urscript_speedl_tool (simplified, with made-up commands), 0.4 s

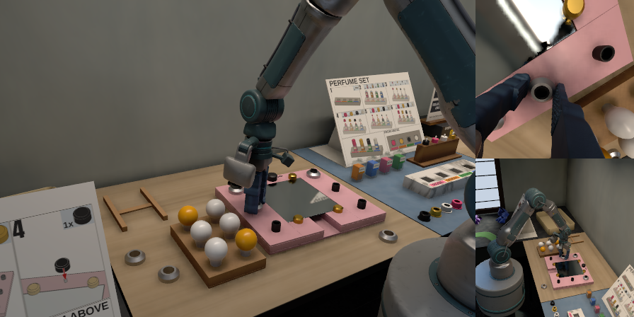R 52 471 807, -4 100 -9, -36 -10 -93, 39. Base. Camera 514, 1 39 92, 100 -4 0

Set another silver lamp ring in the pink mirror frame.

speedl(in_tool([0.000, 0.003, 0.004, 0.00, 0.00, 0.00]), a=5)
rq_move(101)
set_base([0.000, 0.000, 0.000])
